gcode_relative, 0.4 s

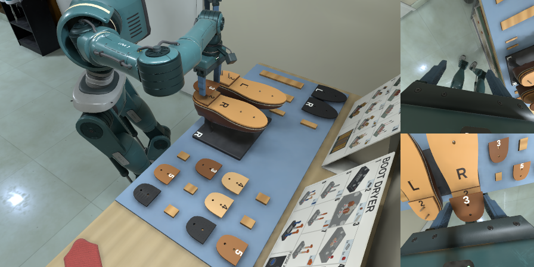R 368 -170 221, 1 0 -100, -56 -83 0, 73. L 378 230 279, 1 1 -100, 30 -95 0, 92. Base. Camera 348 -972 786, -1 72 -70, 100 1 0

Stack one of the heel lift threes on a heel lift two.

T1 G91 G1 X0.0 Y-0.2 Z-2.6 A0.0 B0.0 C0.0 S65.4
